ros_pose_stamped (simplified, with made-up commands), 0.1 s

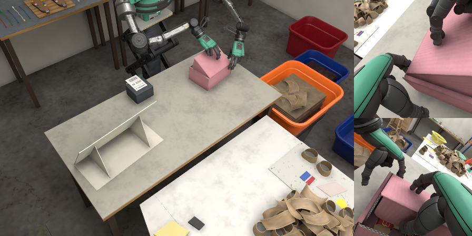R 526 29 135, 19 13 -97, 98 -2 19, 67, tips 15 7 124, 24 88 126, 6 89 125, -10 40 66, -21 39 60. L 601 109 77, -19 -18 -97, -72 70 1, 83, tips 15 2 124, 24 -96 125, 7 -96 125, -10 -40 66, -21 -39 60. Base. Camera 1463 -1200 1341, -46 46 -76, 70 71 1
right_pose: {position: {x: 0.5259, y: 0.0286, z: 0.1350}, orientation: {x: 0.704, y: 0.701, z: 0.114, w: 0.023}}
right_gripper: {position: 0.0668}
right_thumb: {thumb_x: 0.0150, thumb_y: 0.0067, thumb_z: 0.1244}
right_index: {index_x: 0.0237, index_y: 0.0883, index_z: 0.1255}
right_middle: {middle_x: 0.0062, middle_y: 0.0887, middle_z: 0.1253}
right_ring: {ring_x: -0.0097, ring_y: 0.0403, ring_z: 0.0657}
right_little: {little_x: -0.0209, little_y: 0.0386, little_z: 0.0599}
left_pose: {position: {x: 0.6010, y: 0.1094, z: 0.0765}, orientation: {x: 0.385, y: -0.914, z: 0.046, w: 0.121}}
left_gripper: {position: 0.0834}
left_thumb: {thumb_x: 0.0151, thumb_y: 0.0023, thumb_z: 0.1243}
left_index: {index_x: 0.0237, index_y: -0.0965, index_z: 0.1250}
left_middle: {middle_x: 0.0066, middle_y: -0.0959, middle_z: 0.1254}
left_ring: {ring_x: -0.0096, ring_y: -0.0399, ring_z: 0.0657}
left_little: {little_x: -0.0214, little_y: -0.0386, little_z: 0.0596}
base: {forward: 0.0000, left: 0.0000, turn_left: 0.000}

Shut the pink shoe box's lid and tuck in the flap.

right_pose: {position: {x: 0.5250, y: 0.0288, z: 0.1304}, orientation: {x: 0.703, y: 0.700, z: 0.121, w: 0.028}}
right_gripper: {position: 0.0518}
right_thumb: {thumb_x: 0.0152, thumb_y: 0.0119, thumb_z: 0.1245}
right_index: {index_x: 0.0236, index_y: 0.0877, index_z: 0.1255}
right_middle: {middle_x: 0.0061, middle_y: 0.0880, middle_z: 0.1254}
right_little: {little_x: -0.0211, little_y: 0.0392, little_z: 0.0595}
left_pose: {position: {x: 0.6008, y: 0.1092, z: 0.0761}, orientation: {x: 0.384, y: -0.914, z: 0.046, w: 0.122}}
left_gripper: {position: 0.0816}
left_index: {index_x: 0.0242, index_y: -0.0925, index_z: 0.1261}
left_middle: {middle_x: 0.0066, middle_y: -0.0962, middle_z: 0.1254}
left_ring: {ring_x: -0.0096, ring_y: -0.0398, ring_z: 0.0657}
left_little: {little_x: -0.0211, little_y: -0.0391, little_z: 0.0593}
base: {forward: 0.0000, left: 0.0002, turn_left: 0.000}
